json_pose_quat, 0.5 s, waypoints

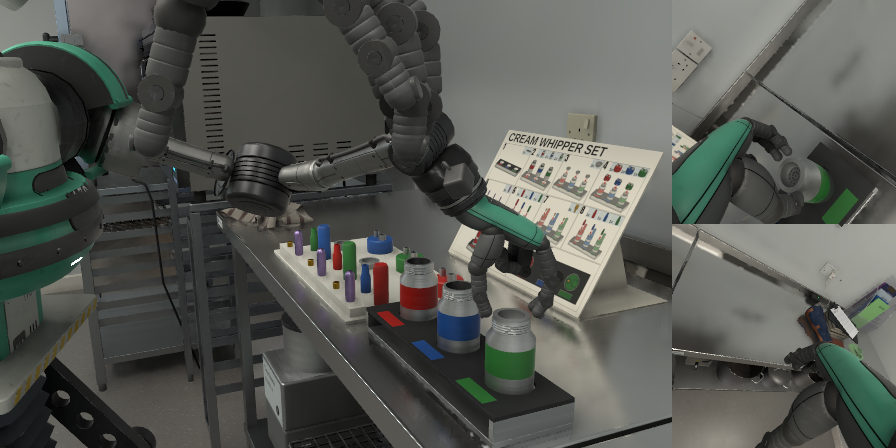R 339 -404 397, -1 0 -100, 98 -19 -1, 96, tips 15 -12 123, 21 106 124, 4 106 125, -13 107 122, -28 104 102. L 588 4 140, 0 0 -100, -100 1 0, 45, tips 15 -16 124, 24 -75 125, 6 -77 126, -10 -41 61, -22 -40 55. Base. Camera 351 -692 426, 5 97 -25, 100 -6 -3
{"right": {"position": [0.339, -0.404, 0.397], "rotation": [0.001, -0.771, -0.636, 0.004], "gripper": 0.096, "thumb": [0.015, -0.012, 0.123], "index": [0.021, 0.106, 0.124], "middle": [0.004, 0.106, 0.125], "ring": [-0.013, 0.107, 0.122], "little": [-0.028, 0.104, 0.102]}, "left": {"position": [0.588, 0.004, 0.140], "rotation": [0.003, -0.705, 0.709, 0.001], "gripper": 0.045, "thumb": [0.015, -0.016, 0.124], "index": [0.024, -0.075, 0.125], "middle": [0.006, -0.077, 0.126], "ring": [-0.010, -0.041, 0.061], "little": [-0.022, -0.040, 0.055]}, "base": [0.000, 0.000, 0.000]}

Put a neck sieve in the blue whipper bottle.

{"right": {"position": [0.340, -0.403, 0.397]}, "left": {"position": [0.571, 0.090, 0.180], "rotation": [-0.003, -0.705, 0.710, -0.003], "gripper": 0.053, "thumb": [0.015, -0.012, 0.124], "index": [0.024, -0.080, 0.125], "middle": [0.006, -0.081, 0.125], "ring": [-0.010, -0.041, 0.065], "little": [-0.021, -0.038, 0.058]}}
